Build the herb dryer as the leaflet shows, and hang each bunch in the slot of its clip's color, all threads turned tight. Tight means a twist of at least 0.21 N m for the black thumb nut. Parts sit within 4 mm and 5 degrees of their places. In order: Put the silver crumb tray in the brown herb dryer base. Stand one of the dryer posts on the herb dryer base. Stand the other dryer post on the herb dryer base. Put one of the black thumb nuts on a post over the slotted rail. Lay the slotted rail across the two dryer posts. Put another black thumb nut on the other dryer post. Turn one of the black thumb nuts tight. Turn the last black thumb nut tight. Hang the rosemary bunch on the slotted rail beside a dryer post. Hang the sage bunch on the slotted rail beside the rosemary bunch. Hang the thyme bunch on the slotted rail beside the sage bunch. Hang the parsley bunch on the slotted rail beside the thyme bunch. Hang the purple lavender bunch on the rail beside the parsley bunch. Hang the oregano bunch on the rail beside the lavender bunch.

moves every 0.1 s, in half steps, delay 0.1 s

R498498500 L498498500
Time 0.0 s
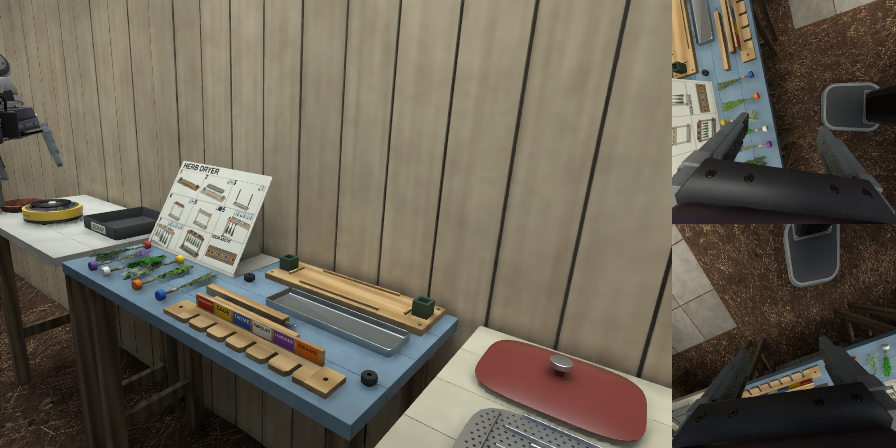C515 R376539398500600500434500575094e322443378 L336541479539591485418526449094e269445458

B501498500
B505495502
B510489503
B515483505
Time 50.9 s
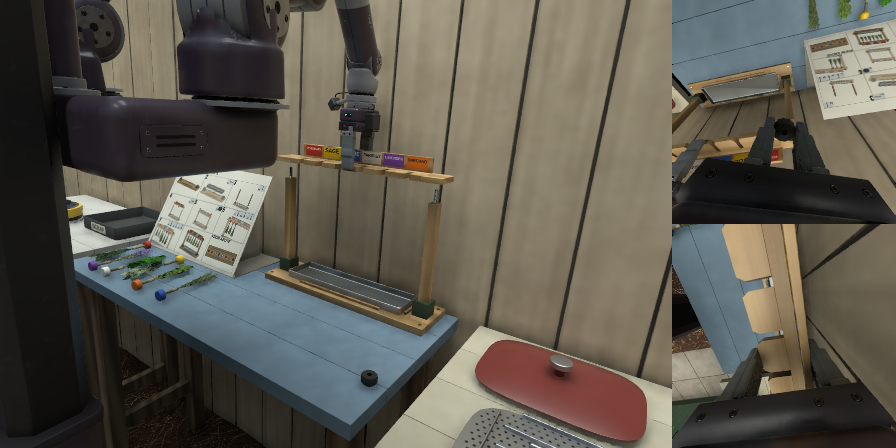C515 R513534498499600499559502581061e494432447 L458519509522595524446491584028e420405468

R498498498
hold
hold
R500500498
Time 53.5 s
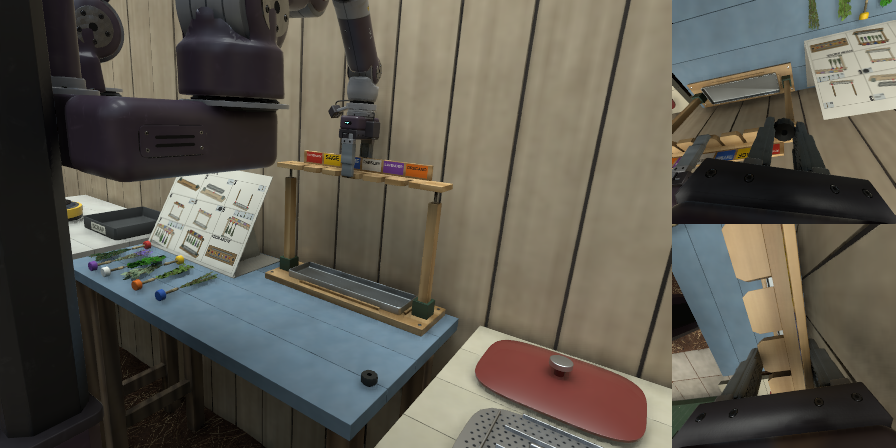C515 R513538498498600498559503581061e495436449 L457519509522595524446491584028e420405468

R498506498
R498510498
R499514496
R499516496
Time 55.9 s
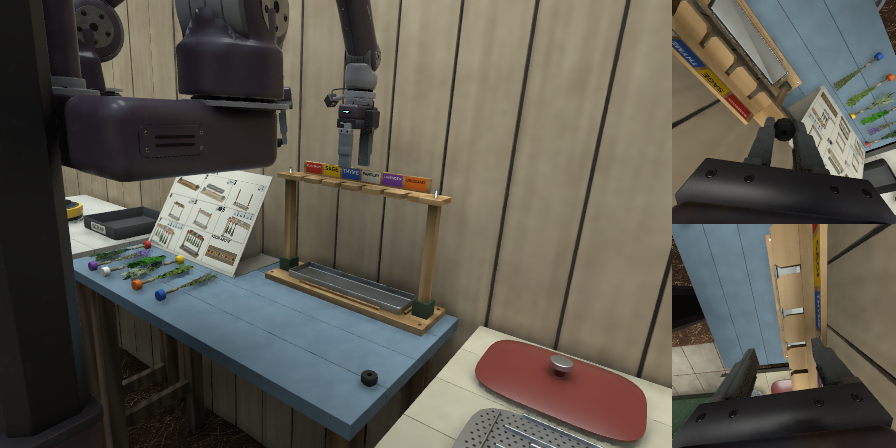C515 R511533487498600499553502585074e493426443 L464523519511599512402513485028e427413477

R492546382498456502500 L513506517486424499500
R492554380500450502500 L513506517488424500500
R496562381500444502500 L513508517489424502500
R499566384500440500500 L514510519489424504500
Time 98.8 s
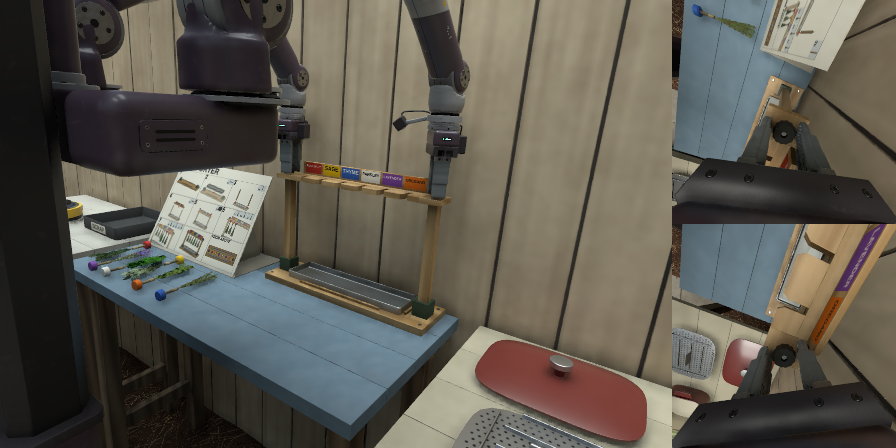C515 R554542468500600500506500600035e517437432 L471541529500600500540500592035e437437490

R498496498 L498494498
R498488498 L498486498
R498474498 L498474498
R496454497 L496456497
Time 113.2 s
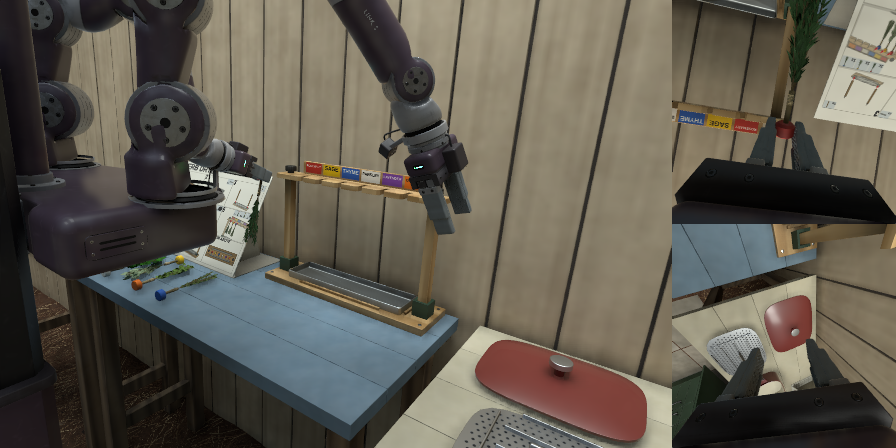C515 R551543417543590507556468576060e476442405 L460542512554534577418500558025e406455464

L574476478524502482500
L559482500515502489500
L540490514507502493500
L521496517
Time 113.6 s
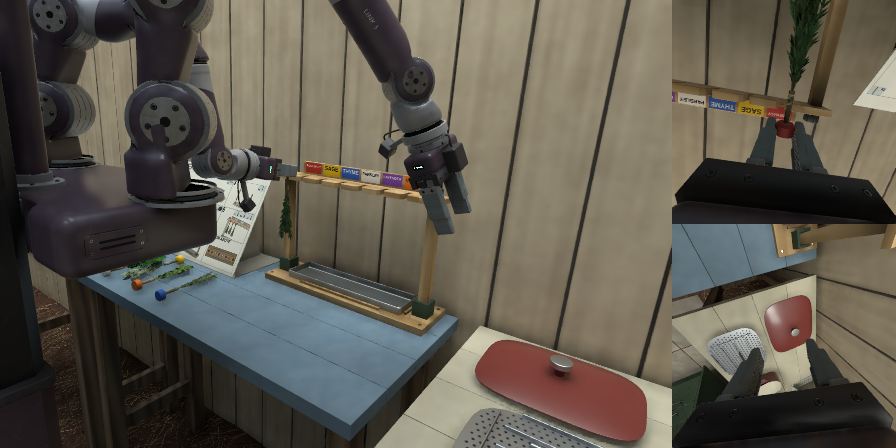C515 R551543416543590507556468576060e477442405 L475537508558515580419500558025e416464459

L509498508
hold
hold
hold
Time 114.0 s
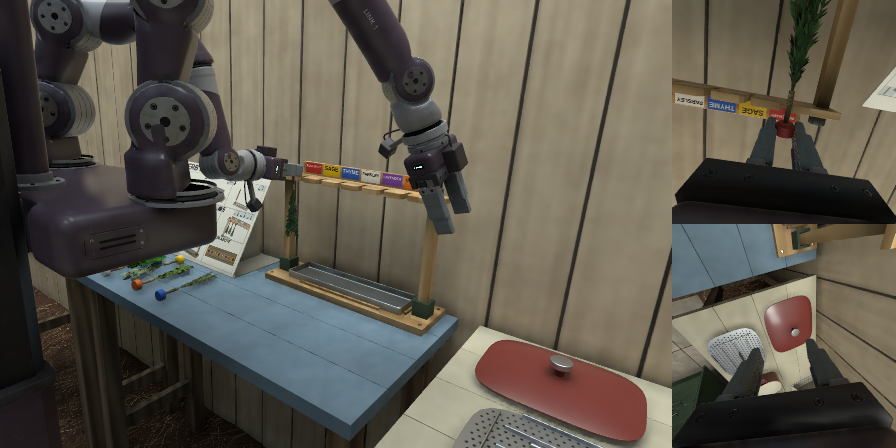C515 R551543417543590507556468576060e477442405 L477537510558514580419500559025e418465460

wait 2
L494498501
hold
L496498501
hold
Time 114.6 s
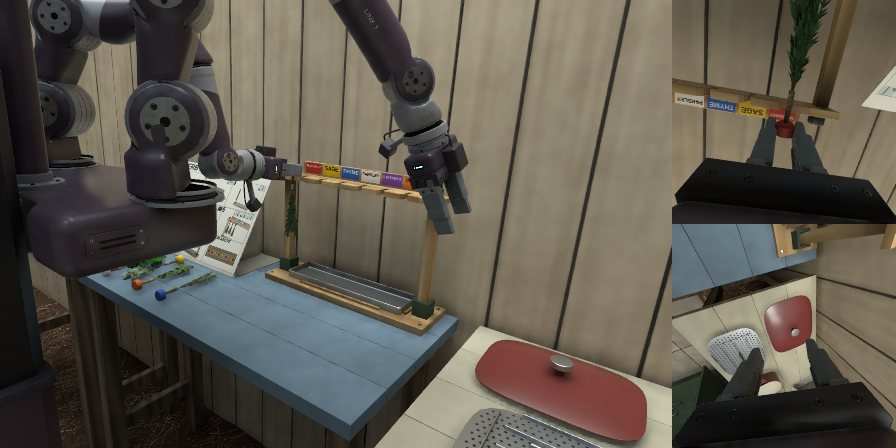C515 R551543417543590507556468576060e477442405 L476537510558514580419500559025e418465460

hold
L505498507
L511498517
L517498526500498500500
L522500531
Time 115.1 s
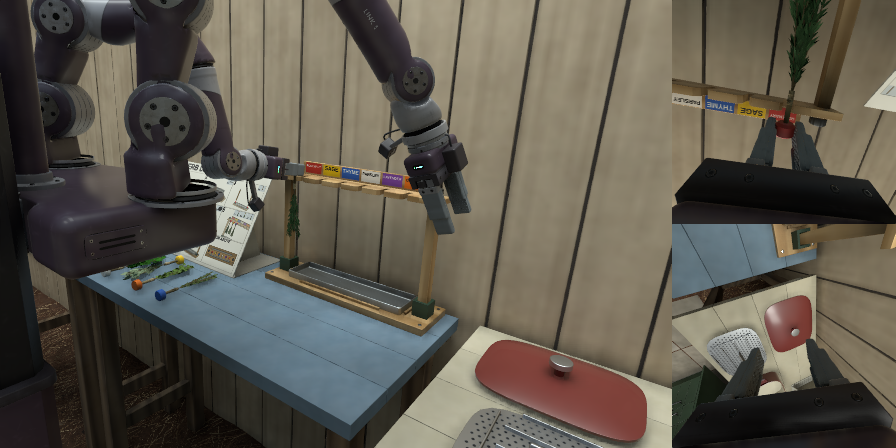C515 R551543416543590507556468576060e477442405 L478537512558514580419500559025e418466462

L522500531
L519500528
L514500523
L507500516
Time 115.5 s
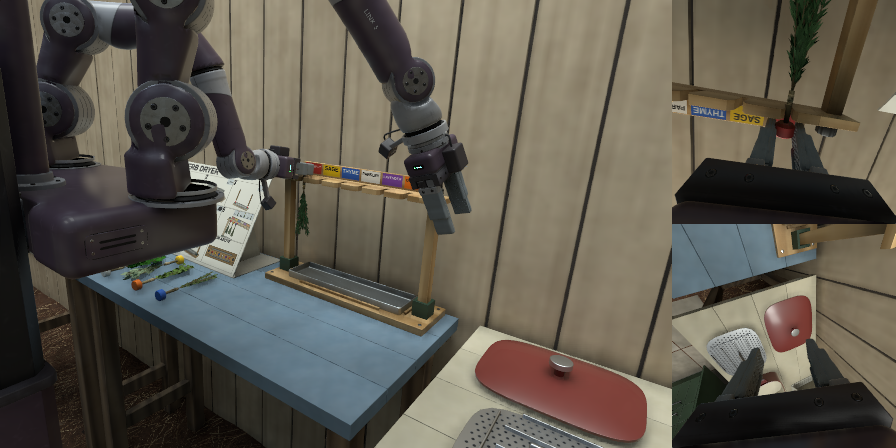C515 R551543417543590507556468576060e477442405 L483537519557514581418500558025e420468466

L504500509
L501504504500500500515
hold
hold
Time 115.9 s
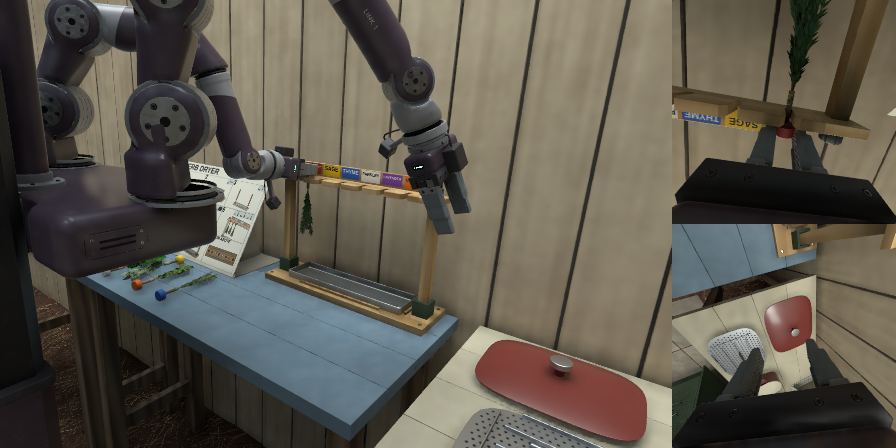C515 R551543417543590507556468576060e477442405 L485538521557514581418500558033e421469467

hold
hold
L496498499
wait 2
L490494490
L480492478
L468494467
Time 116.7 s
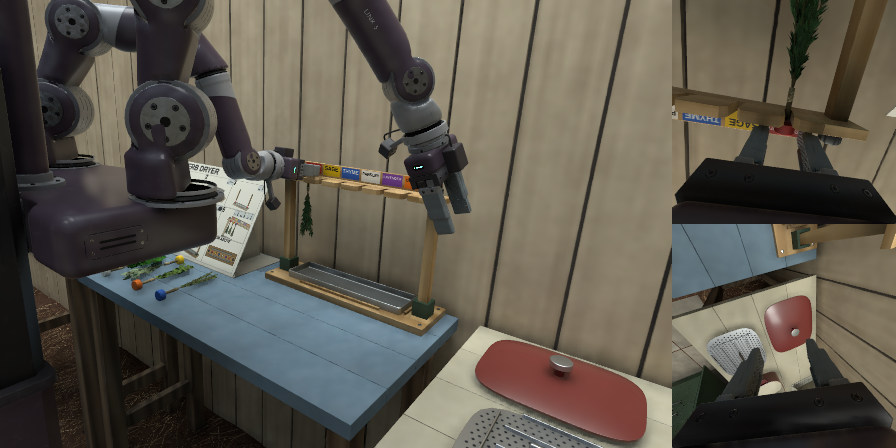C515 R551543417543590507556468576060e477442405 L485538521557514581418500558040e421468467

L459498463498500502500
L446518473491500504500
L435540489484500509500
L417566505474500517500
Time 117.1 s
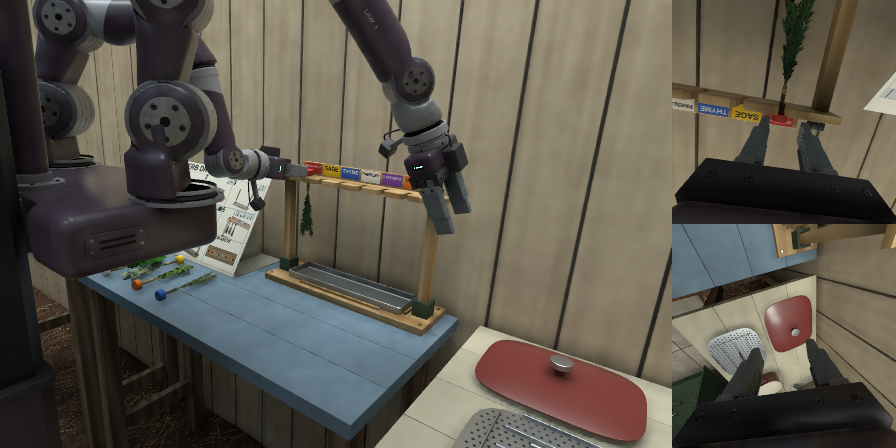C515 R551543416543590507556468576060e477442405 L476539514557517580419500558040e418465463

L409576514469500522500
Re500500502 L436552511478500516500e466496517
Re500498500 L477518503491498506500e465504499
Re502498500 Le469508492
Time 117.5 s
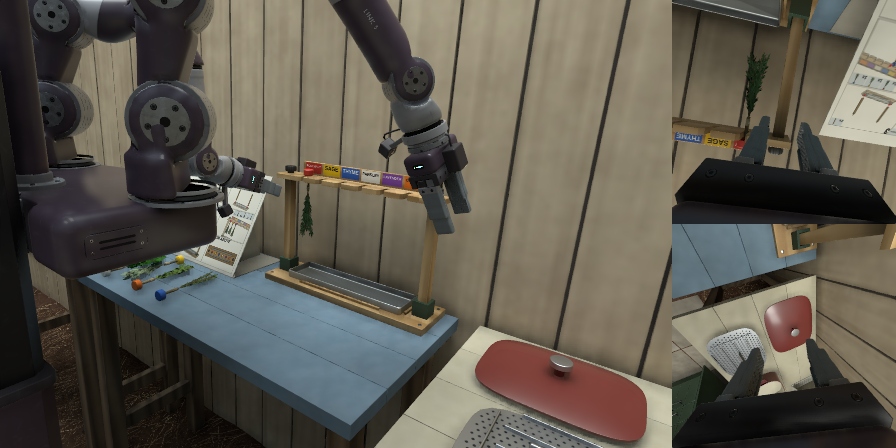C515 R551543417543590507556468576060e477442405 L461552516554538575419501559040e412464467

Re502496500 L492504500495500503508e468506496
L454538513478500516500e464494517
L413574527457500528500
L391588535446500536500
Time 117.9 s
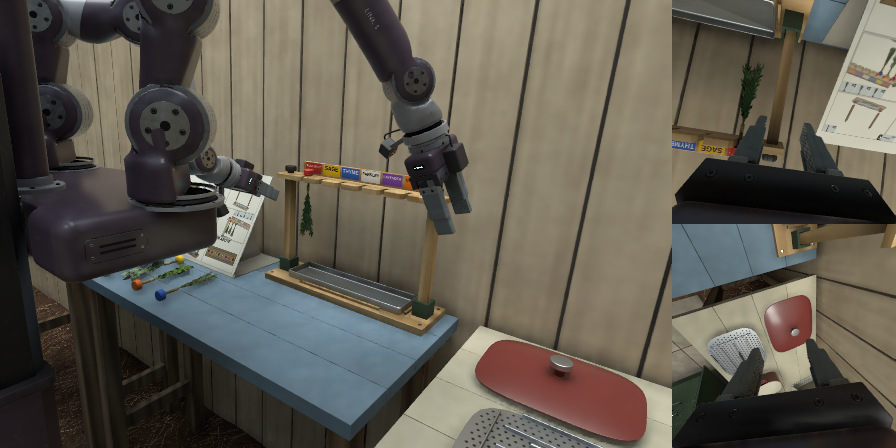C515 R551543416543590507556468576060e477441405 L457556517551547572419500558048e405464468

L384588535441498539500
L384580535441498541500
L384572535441498541500
L382566539443498539500
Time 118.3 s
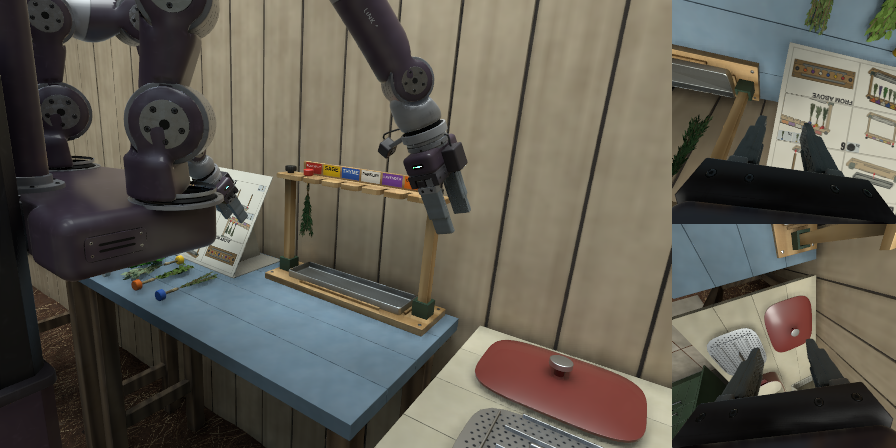C515 R551543417543590507556468576060e477441405 L433575525533584544418501558048e396462482

Re500498500 L379560542445498538500e463552570
Re500496500 L379556544450498533500e470558584
L383554543459498530500
L409552534470498525500
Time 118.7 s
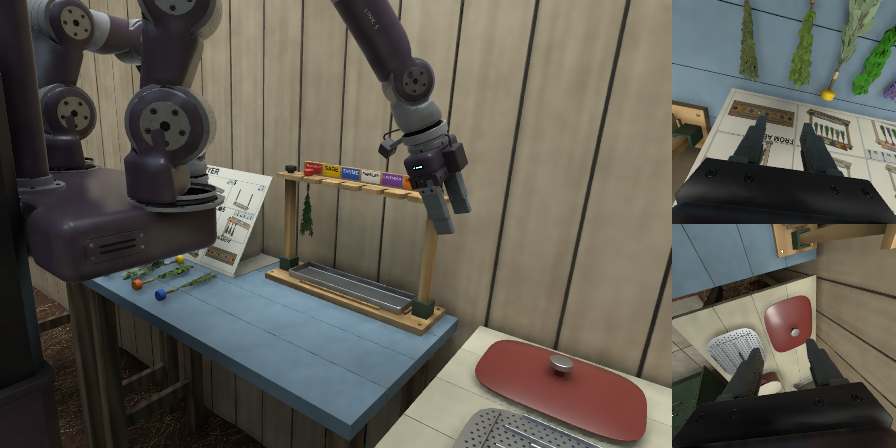C515 R551543417543590507556468576060e478441405 L408589534507600506418502557048e389472499

L434552523480500518500
L461542510490500510500
L483532503
L498516500
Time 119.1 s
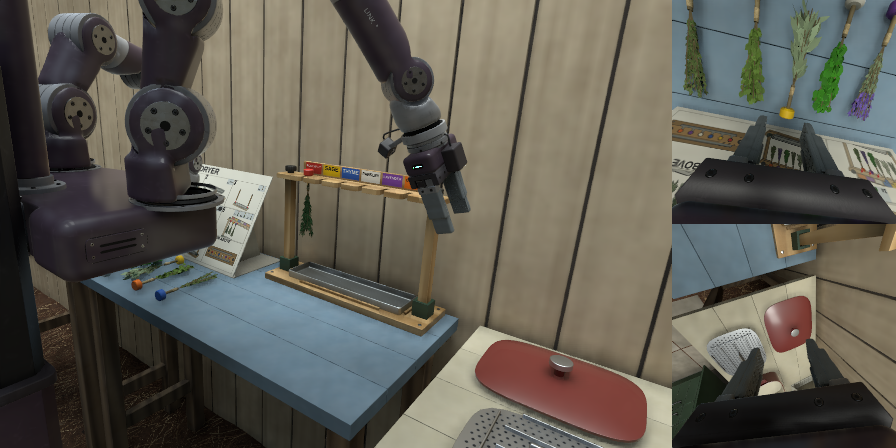C515 R551543417543590507556468576060e478441405 L392600540493599488417501556048e385484511

hold
L500500500
L500500500
L500500500500500500500
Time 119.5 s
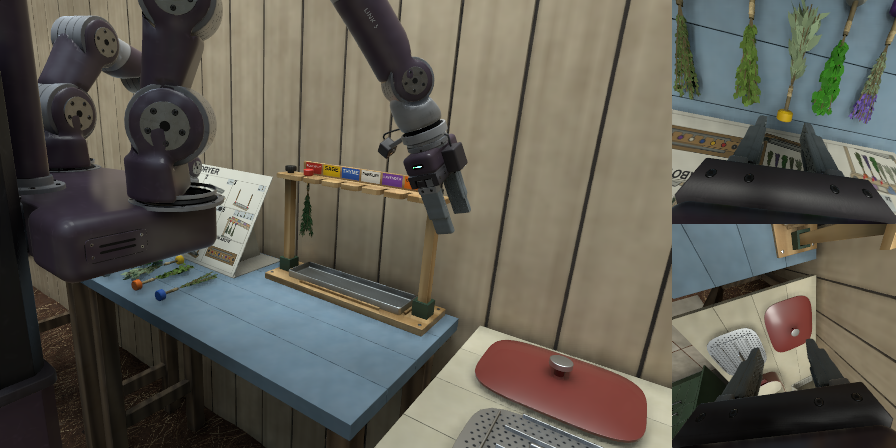C515 R551543417543590507556468576060e478441405 L392602540493599489417500556048e385486512

hold
L500504500500502500500
L500516500502504500500
L498528500502506500500
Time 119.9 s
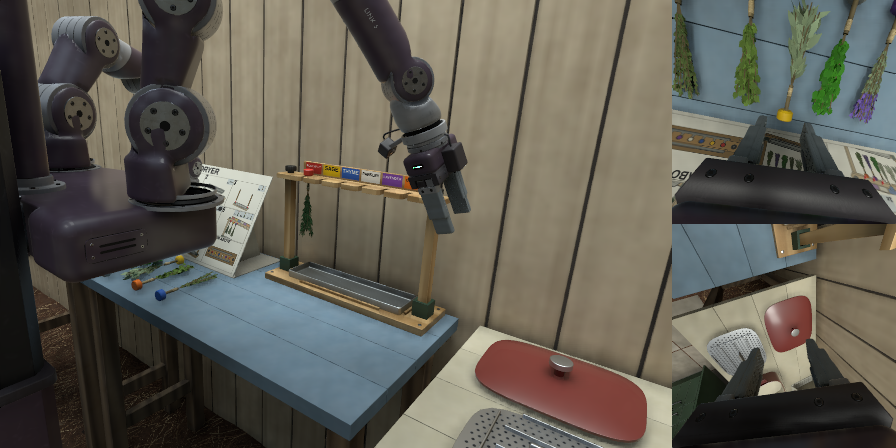C515 R551543417543590507556468576060e478441405 L392603540493599489418500557048e386486512

L496538497
L497540495
L497532495
L497520495
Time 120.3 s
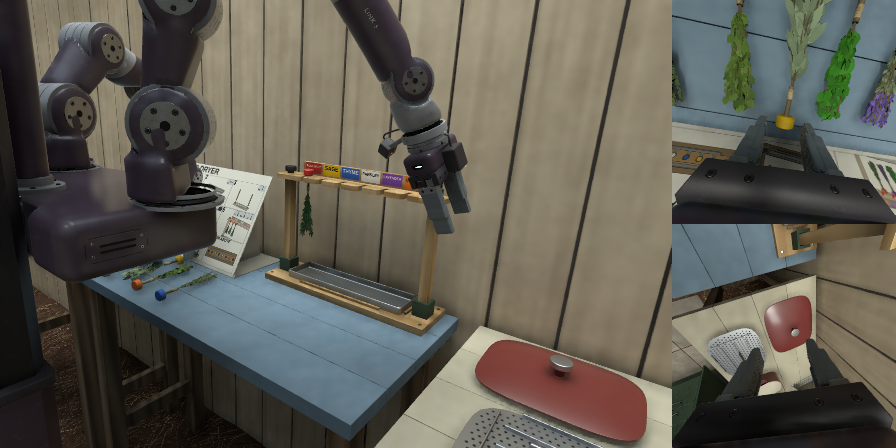C515 R551543417543590507556468576060e478441405 L392611540492599490419500559048e386492514

hold
hold
hold
L500500500500500500471
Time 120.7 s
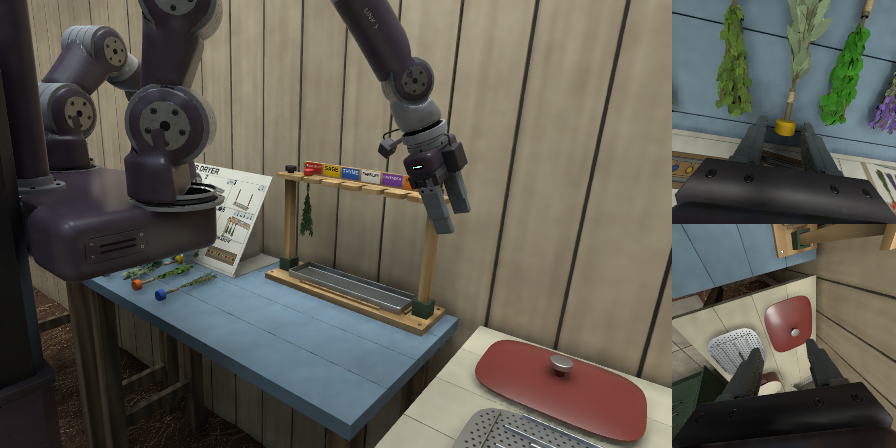C515 R551543417543590507556468576060e478441405 L392613540492599490419500559048e386495515

hold
hold
L498498498
hold
L498498498500500500493
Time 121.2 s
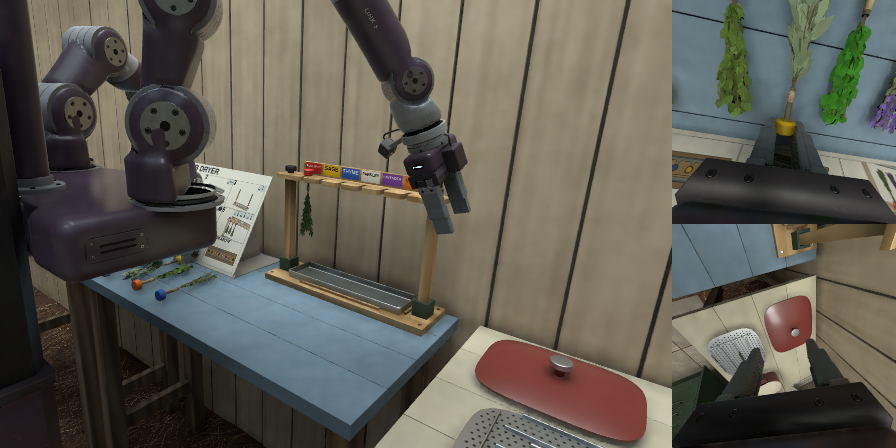C515 R551543417543590507556468576060e478441405 L392613540492599490419499559025e387495515

L498498500
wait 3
Le503498505
Re504498501 Le503492513
L498492500
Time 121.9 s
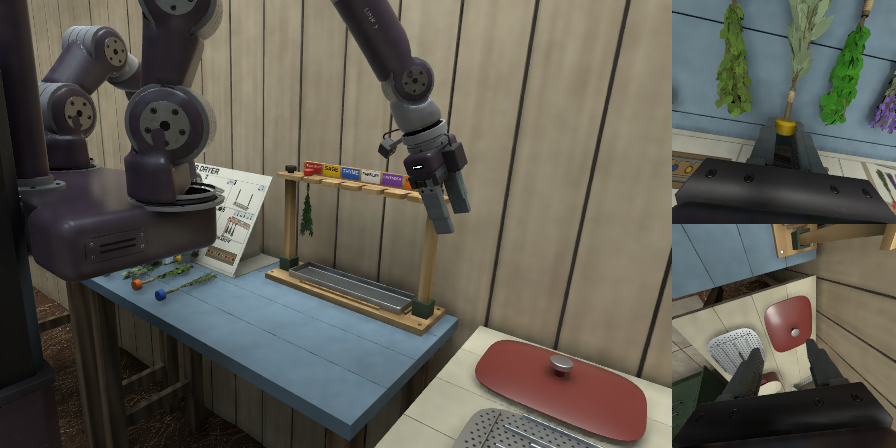C515 R551543417543590507556468576060e478441405 L392613540492599490419499559025e387494515

L498480498
L500456498
L505428497502500498500
L521406496507500493500
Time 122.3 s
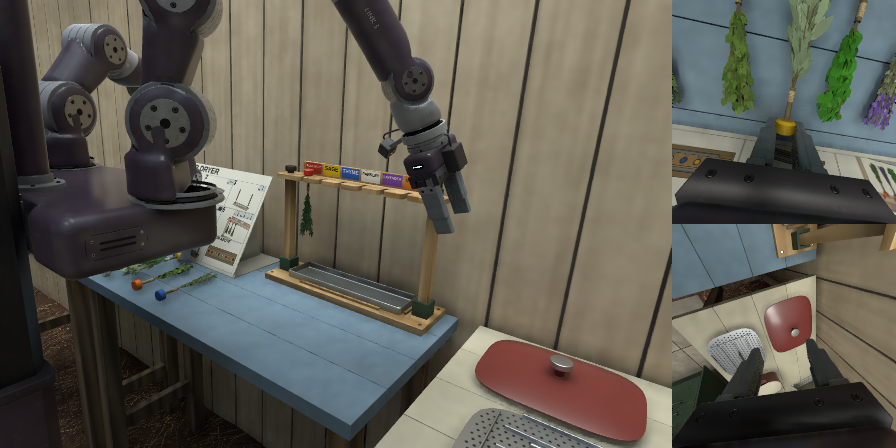C515 R551543417543590507556468576060e478440405 L392609540492599490419499559025e387489515

L544392495515500487500
Re492508498 L568390489524500482500e500444469
L586398481532500476500e510408420
L599406474539500471500e508424404
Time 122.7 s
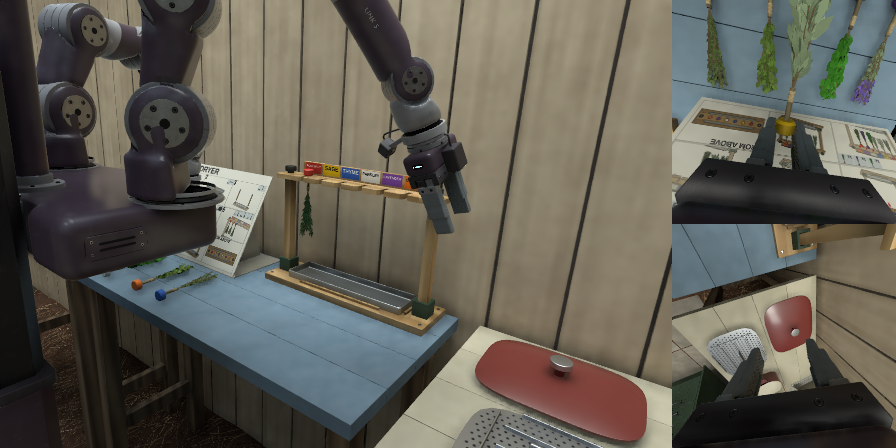C515 R551543417543590507556468576060e477441405 L401587539501600502419499559025e387470505

L607414467541500468500e506442401
Re500502500 L612424460544502466500e517450420
Re500502500 L615428456548502465500e530458433
L619430449548500463500
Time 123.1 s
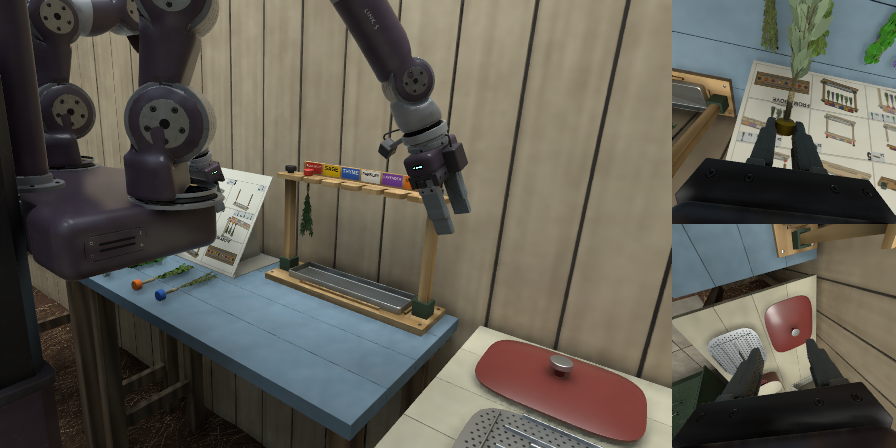C515 R551543416543590507556468576060e477441405 L423569532523592532419499559025e390455486

L616432442549502461500
L609434437550502463500
L606436432548502463500
L604440430546502465500
